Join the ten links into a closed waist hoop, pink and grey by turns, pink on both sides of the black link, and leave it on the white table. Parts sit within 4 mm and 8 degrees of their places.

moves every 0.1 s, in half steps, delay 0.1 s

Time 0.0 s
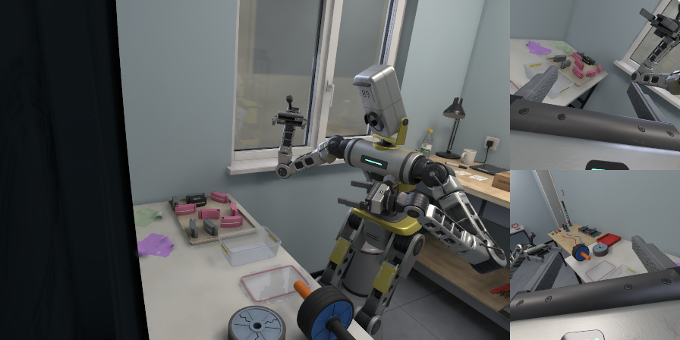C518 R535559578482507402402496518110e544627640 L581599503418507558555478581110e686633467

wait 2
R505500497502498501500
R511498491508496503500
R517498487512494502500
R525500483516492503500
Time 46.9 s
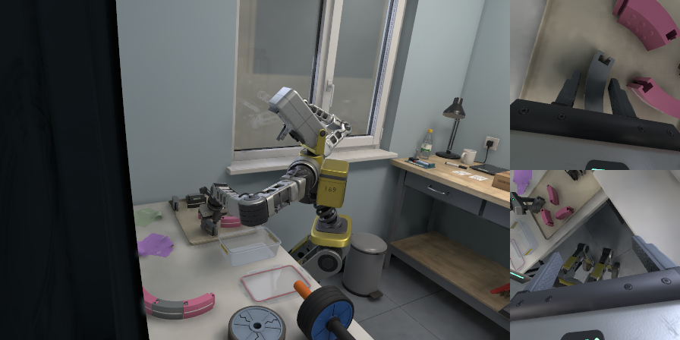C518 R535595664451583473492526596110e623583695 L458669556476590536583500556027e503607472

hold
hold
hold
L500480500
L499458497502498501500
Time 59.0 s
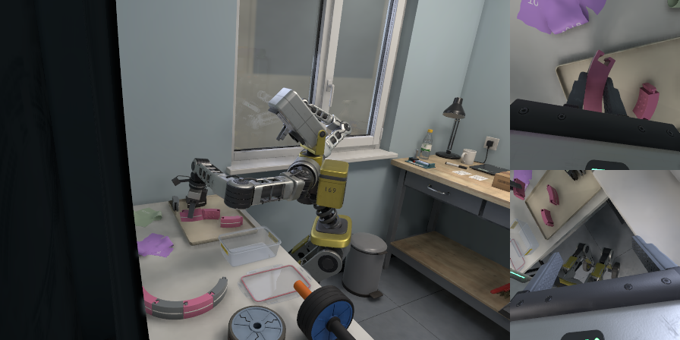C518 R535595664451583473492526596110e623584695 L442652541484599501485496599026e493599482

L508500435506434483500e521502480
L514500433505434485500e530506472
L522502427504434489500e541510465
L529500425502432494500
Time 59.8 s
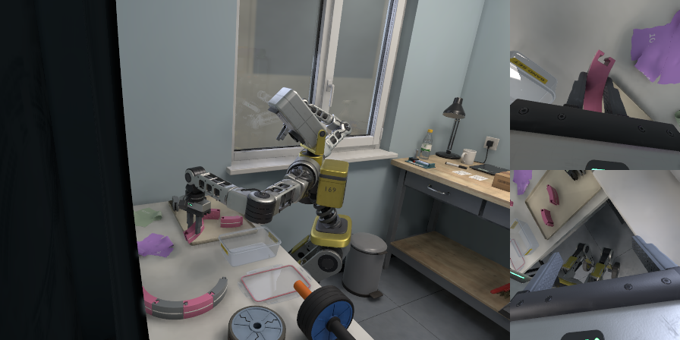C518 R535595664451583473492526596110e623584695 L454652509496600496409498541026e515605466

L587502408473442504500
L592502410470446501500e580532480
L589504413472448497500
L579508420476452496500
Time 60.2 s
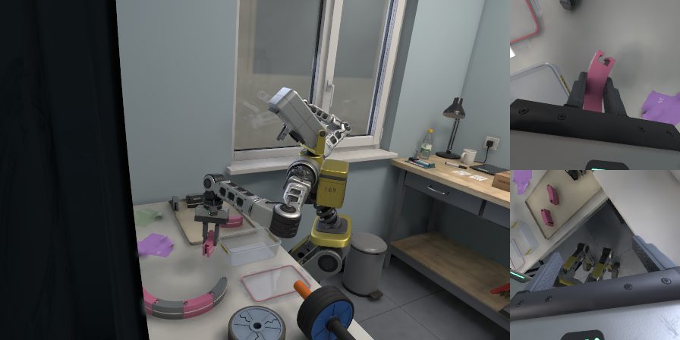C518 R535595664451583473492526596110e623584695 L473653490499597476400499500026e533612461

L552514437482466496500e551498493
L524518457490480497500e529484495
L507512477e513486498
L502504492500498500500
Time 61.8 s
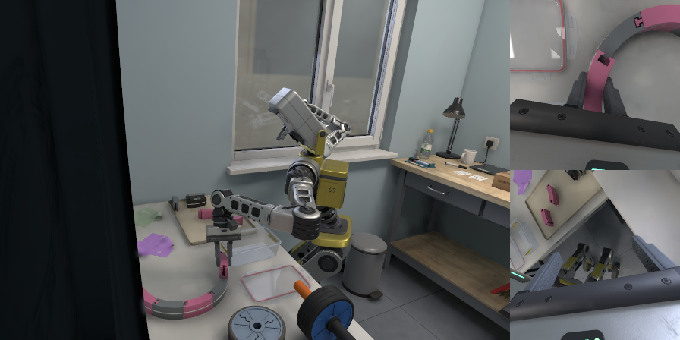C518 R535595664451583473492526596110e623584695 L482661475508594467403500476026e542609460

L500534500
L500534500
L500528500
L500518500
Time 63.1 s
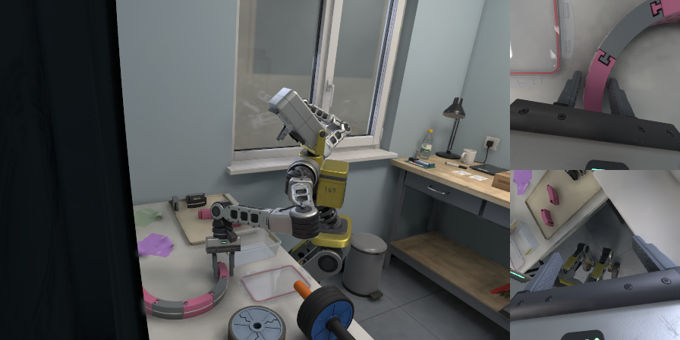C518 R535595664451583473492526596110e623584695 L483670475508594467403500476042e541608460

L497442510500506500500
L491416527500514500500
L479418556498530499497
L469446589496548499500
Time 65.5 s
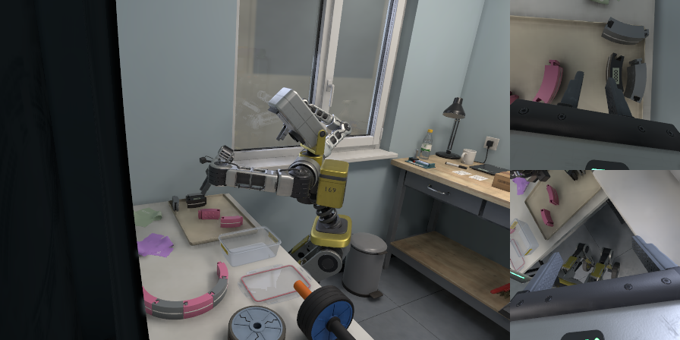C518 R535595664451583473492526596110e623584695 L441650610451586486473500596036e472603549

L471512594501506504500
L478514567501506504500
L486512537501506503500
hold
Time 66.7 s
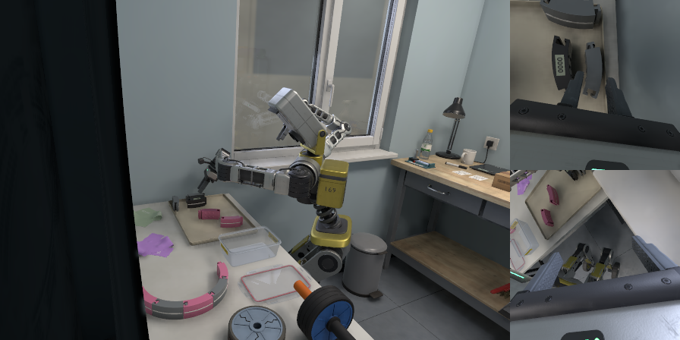C518 R535595664451583473492526596110e623584695 L436662629448585489479500598036e476609564

L500536500
L500520500
hold
hold
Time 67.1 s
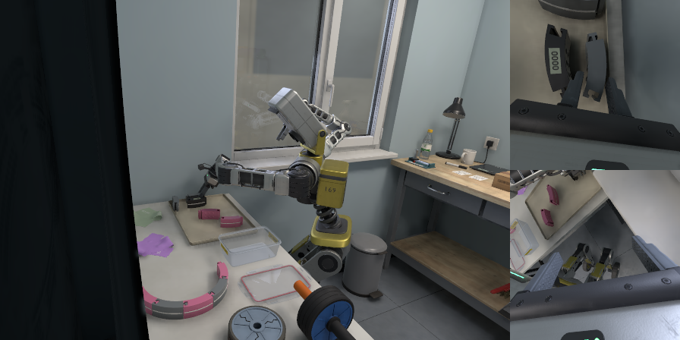C518 R535595664451583473492526596110e623584695 L436667629448585489479500598036e477612564

L500500500500500500464
hold
hold
hold
hold
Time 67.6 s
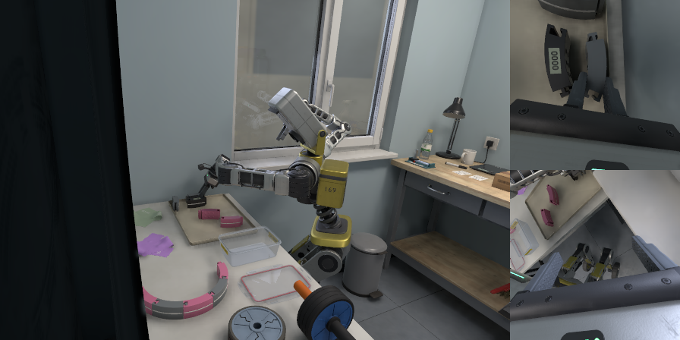C518 R535595664451583473492526596110e623584695 L436667629448585489479500598026e477612564

hold
L500480500
L499454496
L497426478500494500500
L493414451500486500500
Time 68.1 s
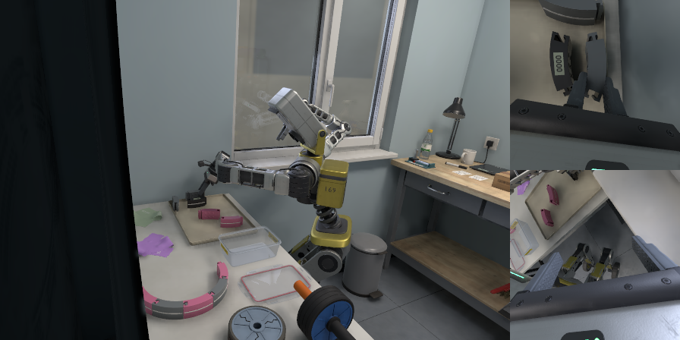C518 R535595665451583473492526596110e623584695 L435658627448585488477500597026e476607562

L486436413498478499500
L483470383498470499500
L482494370500466500500
L480498367500466500500
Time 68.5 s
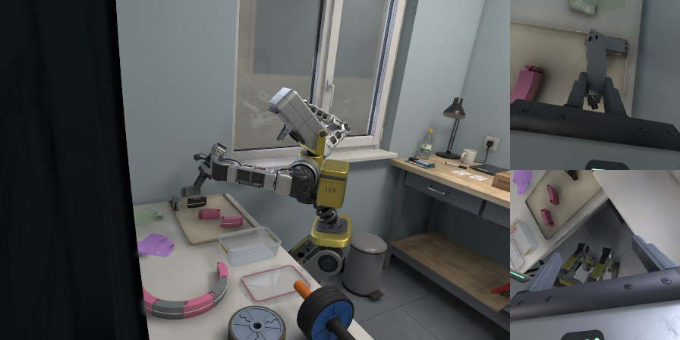C518 R535595664451583473492527596110e623584695 L432650605452585478459500591026e471603545

L481500365498466499500e494498403
L482502368498466499500e501494408
L483500370500466500500
L484500369500466500500
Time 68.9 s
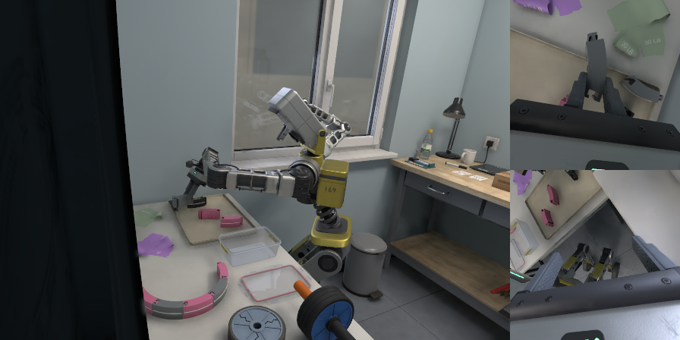C518 R535595664451583473492526596110e623584695 L428650576459585467437500578026e471602525

L482500368498466499500
L482500370498466499500
L483500370498466499500
L483500370500466500500
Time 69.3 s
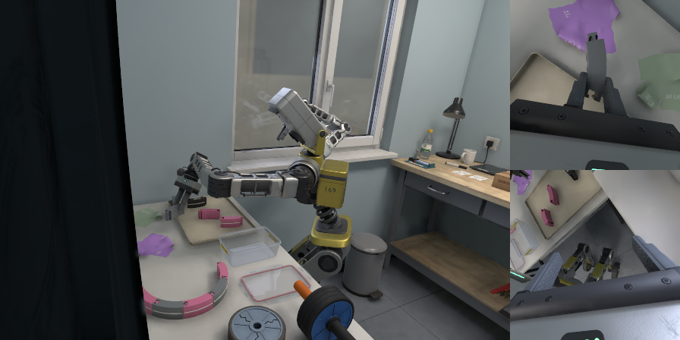C518 R535595664451583473492527596110e623584695 L425650548469585457420500559026e475603507

L483500370500466500500
L483500370500466500500
L483500370498466499500
L485502371497466501500e526498458
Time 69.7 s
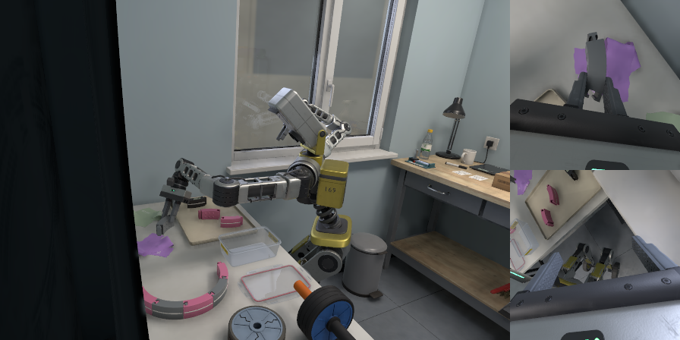C518 R535595664451583473492526596110e623584695 L421650520481585451407501537026e482604495

L485502373499466502500e524494466
L485502373500466500500
L485504373500466500500
L485504373499466502500
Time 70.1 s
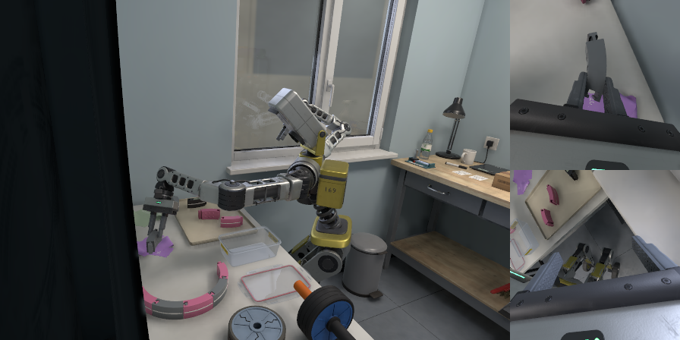C518 R535595664451583473492526596110e623584695 L418651492494585448401501512026e486604489

L485508377497468501500
L485512390498472499500
L489514418498480499500
L492512447499488502500
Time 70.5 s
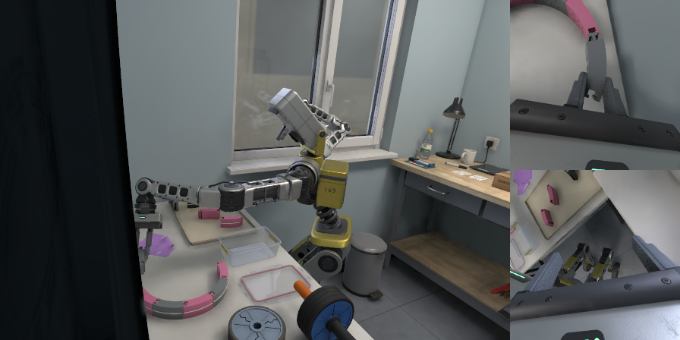C518 R535595664451583473492526596110e623584695 L415653468506585448400501491026e484605491

L494508475
hold
hold
hold
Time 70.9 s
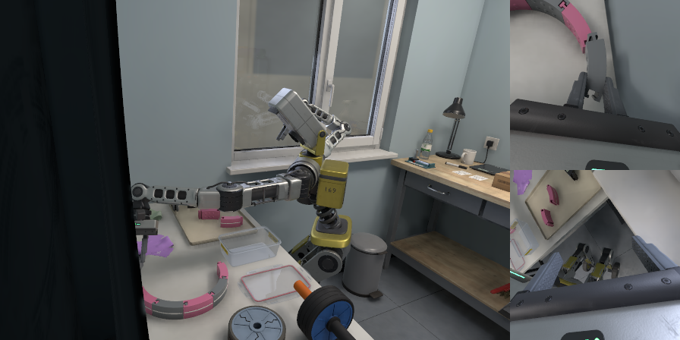C518 R535595664451583473492526596110e623584695 L414654465506585447401500489026e483606492

hold
hold
hold
L499500502
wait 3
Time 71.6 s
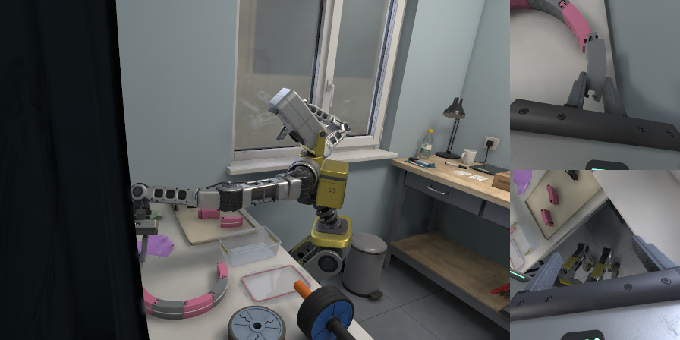C518 R535595664451583473492526596110e623584695 L414654465506585447401500489026e483606492

L508504490
L513508481498498499500
L509512484
L503512497500500500500
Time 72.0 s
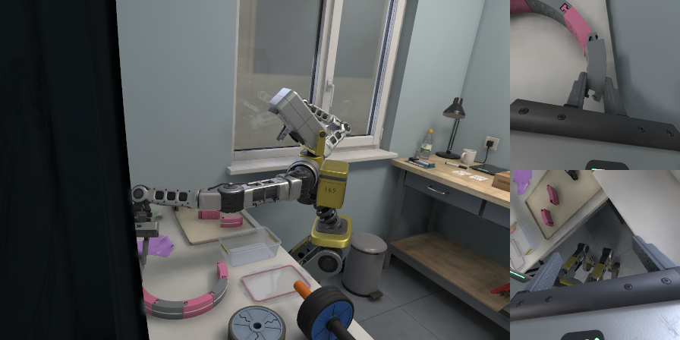C518 R535595664451583473492526596110e623584695 L416656463506585447401500488026e485607490

L500514500
L500518500
L500526500
L500532500
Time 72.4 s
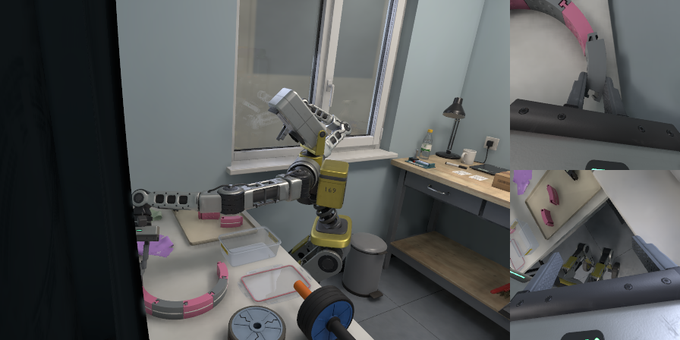C518 R535595664451583473492526596110e623584695 L416660463506585447401500488026e485608490

L500534500
L500534500
L500528500
L500518500
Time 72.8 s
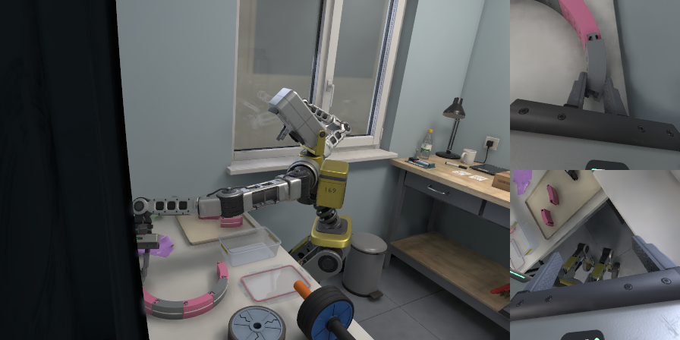C518 R535595664451583473492526596110e623584695 L416667463506585447401500488026e484611491

L500508500
hold
hold
L500502500500500500516
hold
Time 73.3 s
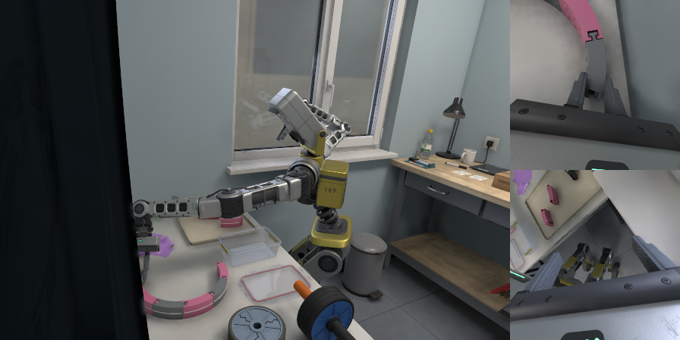C518 R535595664451583473492526596110e623584695 L416668463506585447401500488026e484612491

hold
hold
L501496498
L500480500
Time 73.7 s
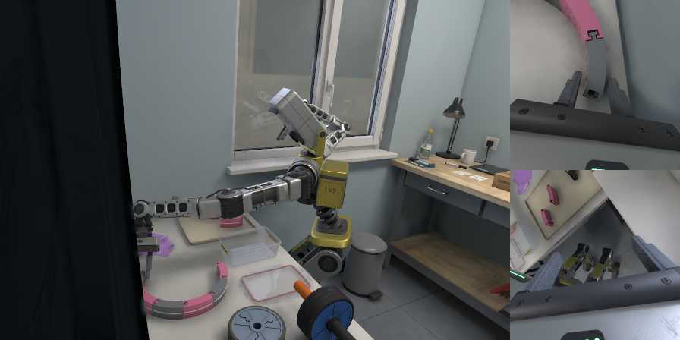C518 R535595664451583473492526596110e623584695 L416668463506585447401500488042e484612491

L501460503500502500500
L506434519500508500500
L512420540500516500503
L521438570500526500500
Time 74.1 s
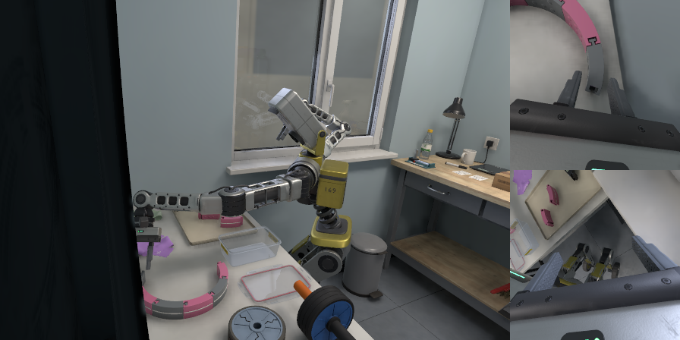C518 R535595664451583473492526596110e623584695 L417656467503585447400500495042e487607487

L530468596501534498500
L534490610501540498500e525490475
L534498614501542498504
L535502617501544498500
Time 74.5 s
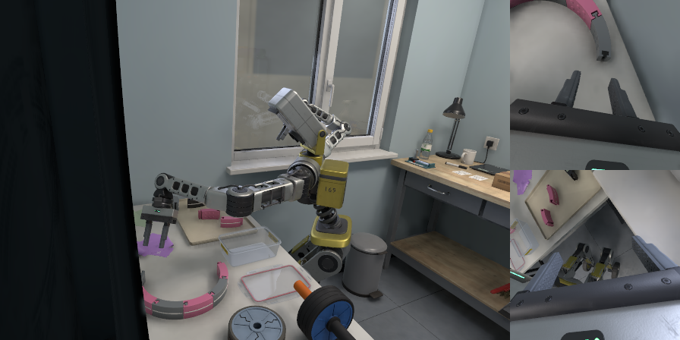C518 R535595664451583473492526596110e623584695 L424651489488585448403500523046e493604481

L537504619503544499500
L537502619503544499500
L537502619501544498500
L536504621501544498500e477494524
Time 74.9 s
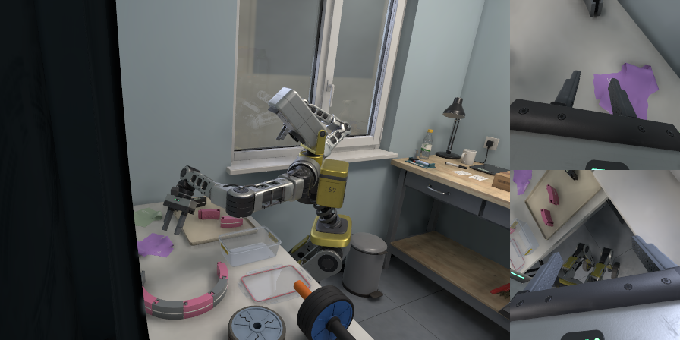C518 R535595664451583473492526596110e623584695 L432651514472585455415500553046e492605482

L536504621501544498500
L536500621503544499500
L536502621503544499500
L537502619501544498500
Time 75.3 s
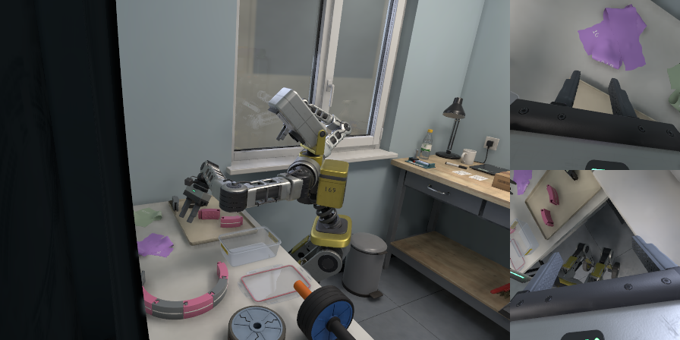C518 R535595664451583473492526596110e623584695 L440651540459585467437500578046e485604490

L539502620501546498500e462494557
L538500622501548498500e464488566
L538500622501548498500
L536506615501542498500
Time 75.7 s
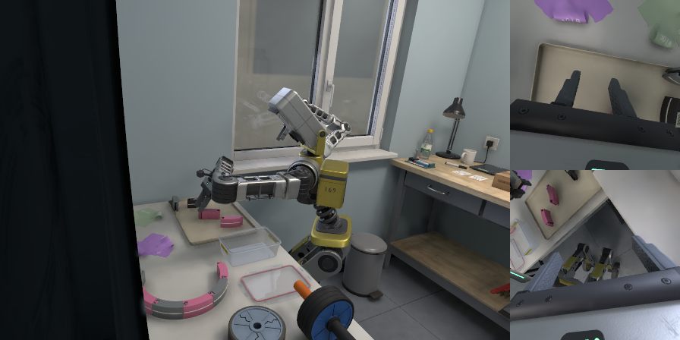C518 R535595664451583473492526596110e623584695 L448651566451586483468501595046e477603504

L533510604503536499500
L527514578502524501500
L517514552502514501500
L508510526
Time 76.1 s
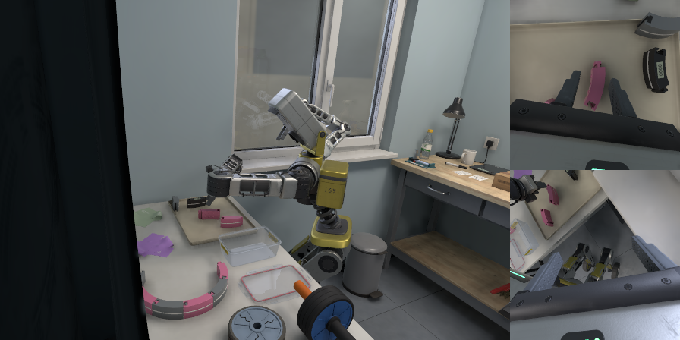C518 R535595665451583473492526596110e623584695 L454654584449586493487500599046e472604516

hold
L500500500500500500500
L500500500
L500502500
L500514500
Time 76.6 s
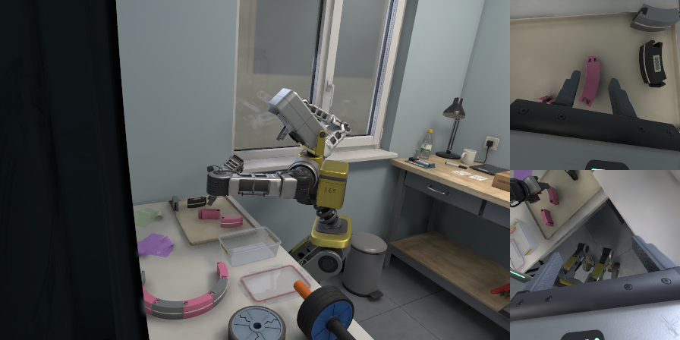C518 R535595664451583473492526596110e623584695 L454655585449586493487500599046e472604517

L500532500
L500546500
L501552498
L500546500
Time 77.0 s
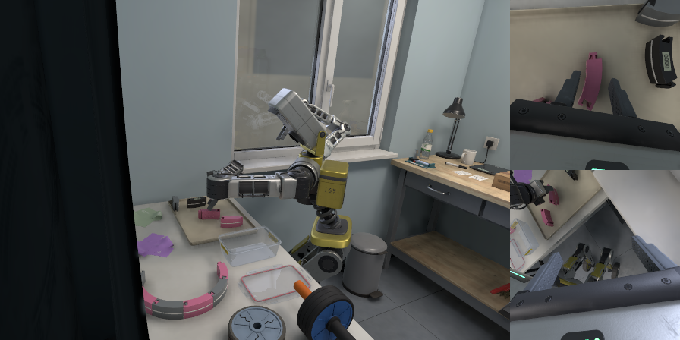C518 R535595664451583473492526596110e623584695 L454663585449586493487500599046e472609518

L500538500e500514500
L500522500e500504500
hold
hold
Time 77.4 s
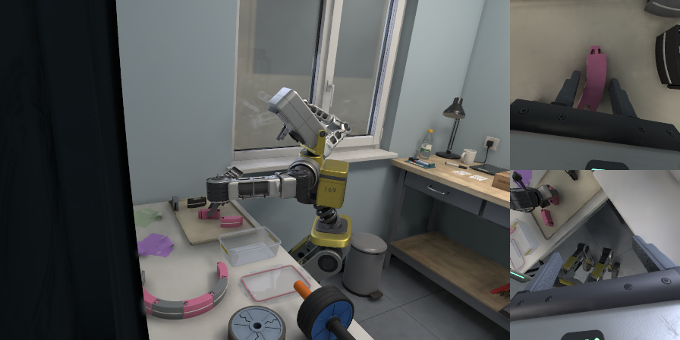C518 R535595664451583473492526596110e623584695 L454668585449586493487500599046e472611518

L500500500500502500460
L500500500500502500460
L500500500500500500468
hold
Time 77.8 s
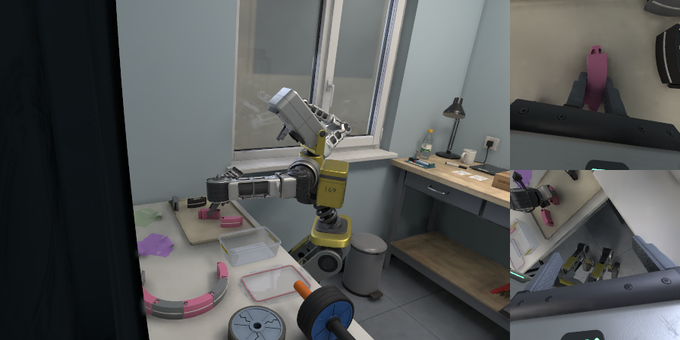C518 R535595664451583473492526596110e623584695 L454668585449586494488500599026e472611518

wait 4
L503500499
hold
hold
hold
L500478500
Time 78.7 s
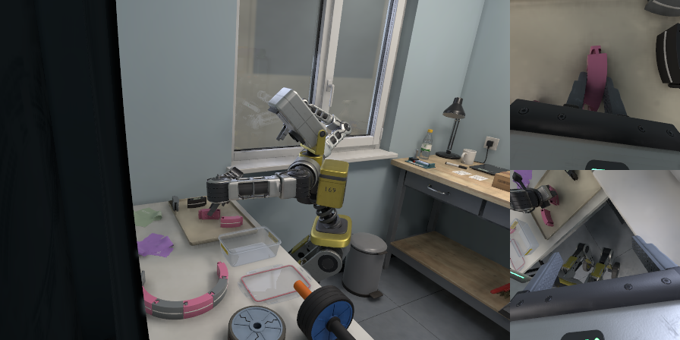C518 R535595664451583473492526596110e623584695 L455668585449586494488500599026e472611518

L499454497
L490426478500494500500
L482414452500486500500
L470436417500476500500
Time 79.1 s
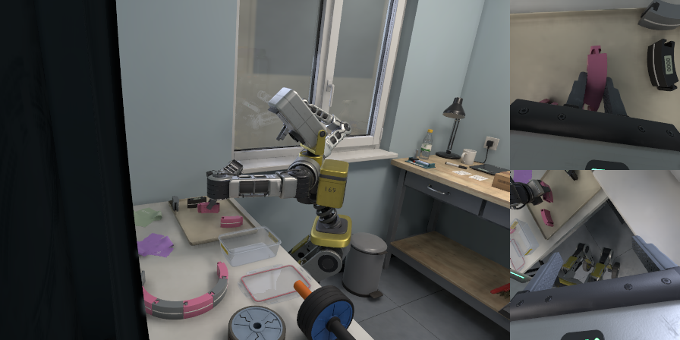C518 R535595665451583473492526596110e623584695 L453655580450586491483500599026e473605513

L460472390500466500500e531484424
L454494376500462500500e539496414
L455498374497462501500e542500423
Re503498497 L455498374497462501500e542502430
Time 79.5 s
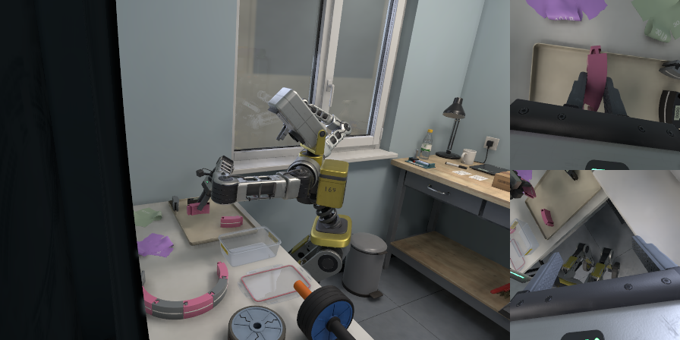C518 R535595664451583473492526596110e623584695 L444651555453586479458500591026e481603495

L454500376500464500500e543508438
L454498376500464500500e543502445
L456502376500462500500e537504457
L456500376499462502500e535504463
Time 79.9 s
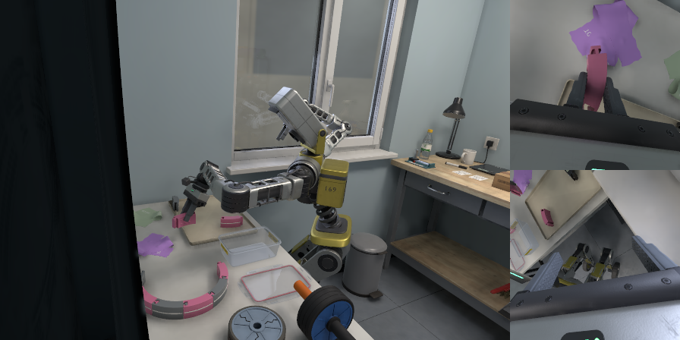C518 R535595664451583473492526596110e623583695 L434651528462586467435500576026e490604483

L456502376499462502500
L458504377498460499500
L458506379498460499500
L460510384499462502500
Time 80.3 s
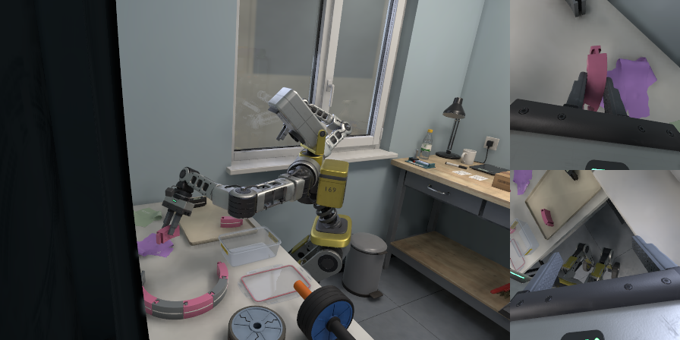C518 R535595664451583473492526596110e623583695 L425652501473586456415501553026e495605479

L463514393499468502500
L472514419499478502500
L479514449500490500500
L489508475498496499500
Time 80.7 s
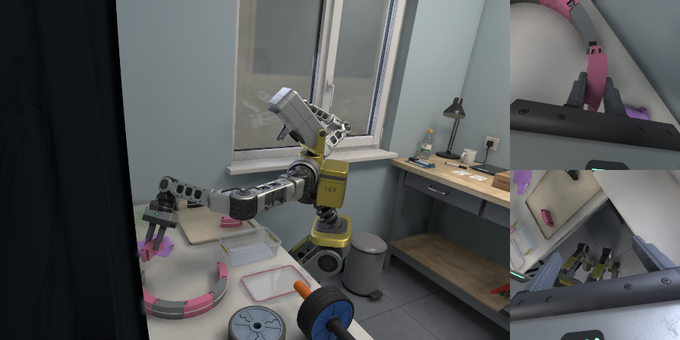C518 R535595664451583473492526596110e623583695 L419655483481586453407500538026e495606479

hold
hold
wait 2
L499500502
L499500504
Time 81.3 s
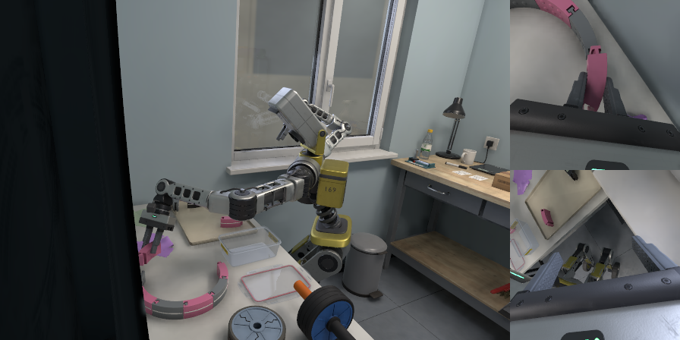C518 R535595664451583473492526596110e623583695 L418655482481586452407501537026e494606479

hold
hold
hold
L499504485501500503500
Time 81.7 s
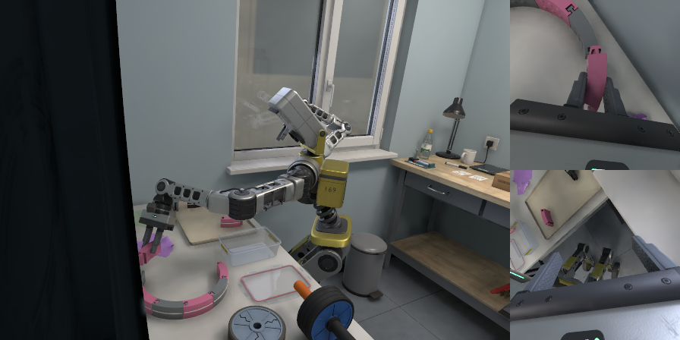C518 R535595664451583473492526596110e623583695 L418655482481586452407501537026e494606480

L498508474
L499512479499500502500
L500514494
L500516500
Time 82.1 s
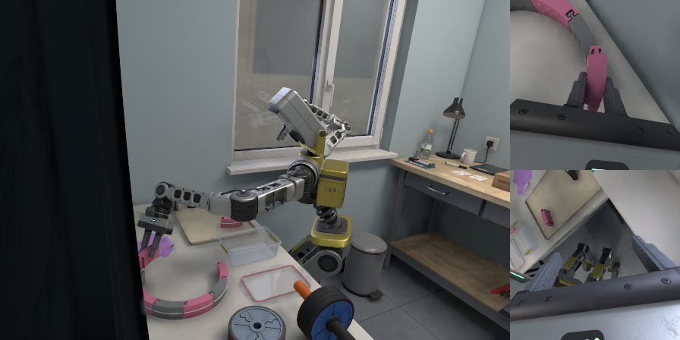C518 R535595664451583473492526596110e623583695 L418658479480585452407499537026e496607478

L500518500
L500524500
L500530500
L500534500500502500500
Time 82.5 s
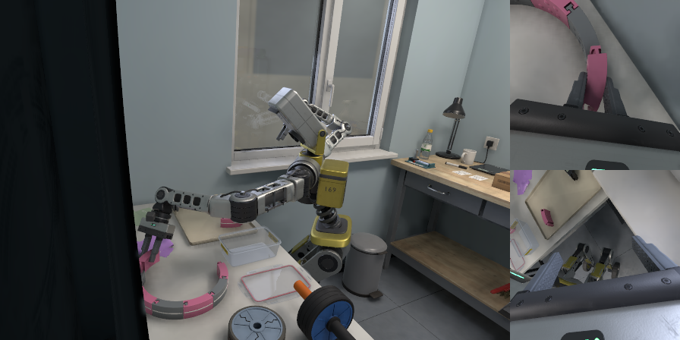C518 R535595664451583473492526596110e623583695 L418663479480585452407499537026e495608479

L500536500e497502501
L500528500
L500516500
hold
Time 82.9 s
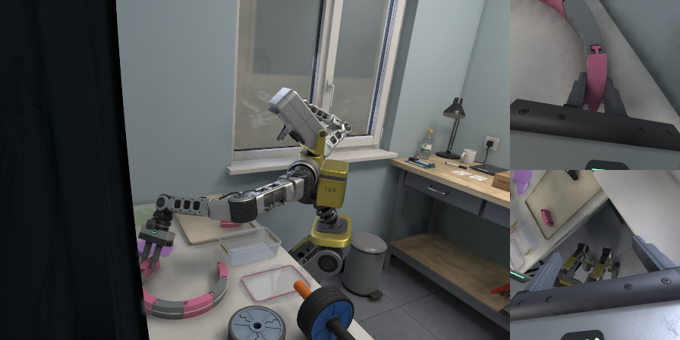C518 R535595664451583473492526596110e623583695 L418669479480585452408499538026e495609479

L500504500
hold
hold
L500502500500500500516
hold
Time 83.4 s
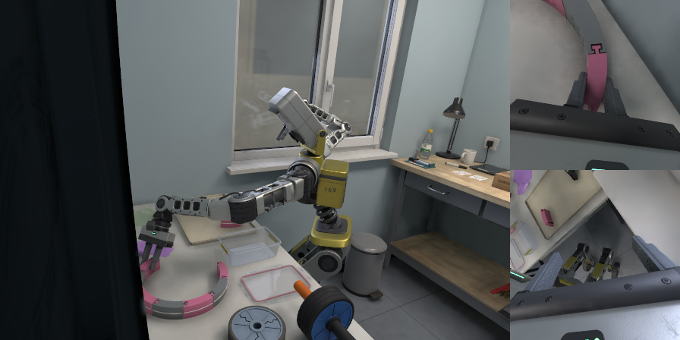C518 R535595664451583473492526596110e623583695 L418669479480585452408500538027e495609479

hold
hold
L500488500
L500470500
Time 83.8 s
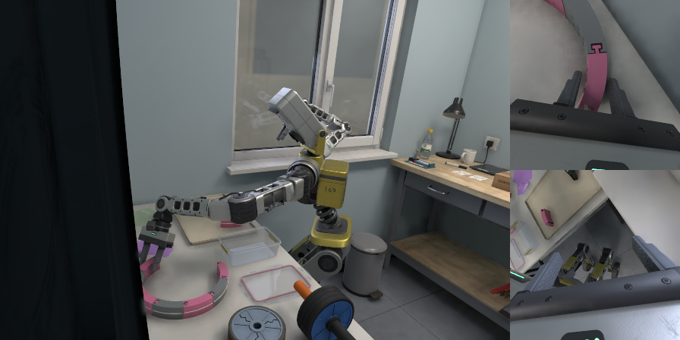C518 R535595664451583473492526596110e623583695 L418669479480585452408500538042e495609479

L499444510500506500500
L496418530500518500500
L492420563500534500503
L489448597500552500500
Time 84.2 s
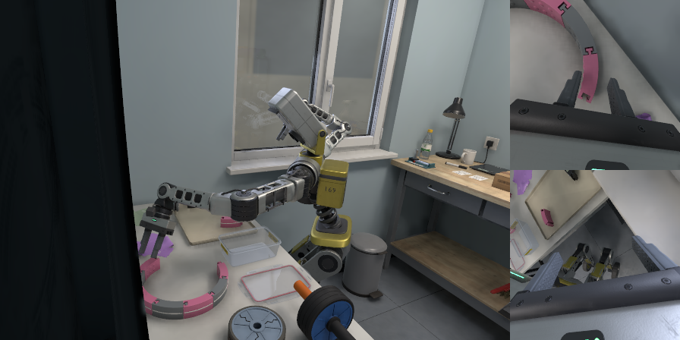C518 R535595664451583473492526596110e623583695 L417654485473585455414499550045e496606478

L486478620500564500500
L486492628500570500500
L487498628500570500500e484492516
L489502629500570500500
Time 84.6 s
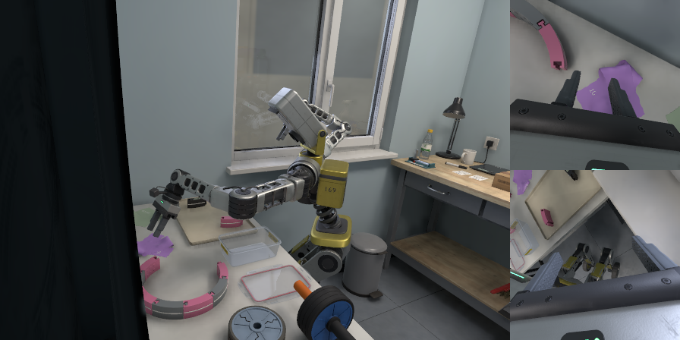C518 R535595664451583473492526596110e623583695 L414651512455585473448500586045e494605480

L489500629500570500500
L491502630501570498500
L491500630501570498500
L493500630500570500500
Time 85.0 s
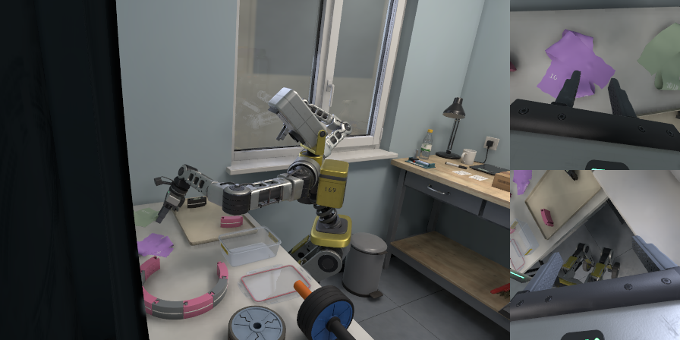C518 R535595664451583473492526596110e623583695 L412651540449586499498500600045e488605486

L496500629502570501500e467498544
L496500627502570501500e468494546
L498498623500570500500e466502554
L498500621500570500500e465508562
